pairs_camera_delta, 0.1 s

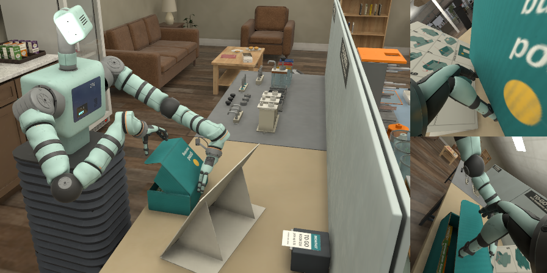R -188 34 1514, 19 79 58, 60 -57 57, 81, tips 12 -10 103, 18 89 104, 3 89 105. L -10 185 1552, -17 88 44, 20 -41 89, 81, tips 13 10 103, 18 -86 105, 3 -89 105. Base. Camera 878, -1 -91 -41

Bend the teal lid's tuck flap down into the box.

R: position x=+9 y=+0 z=-5 rotation rx=-1.2 ry=+8.4 rz=+2.2 grip=-1 thumb thumb_x=+0 thumb_y=+0 thumb_z=+0 index index_x=+0 index_y=+0 index_z=+0 middle middle_x=+0 middle_y=+0 middle_z=+0 | L: position x=+0 y=+0 z=+0 thumb thumb_x=+0 thumb_y=+0 thumb_z=+0 index index_x=+0 index_y=-3 index_z=-1 middle middle_x=+0 middle_y=-1 middle_z=+0 | base forward=+0 left=+0 turn_left=+0.0
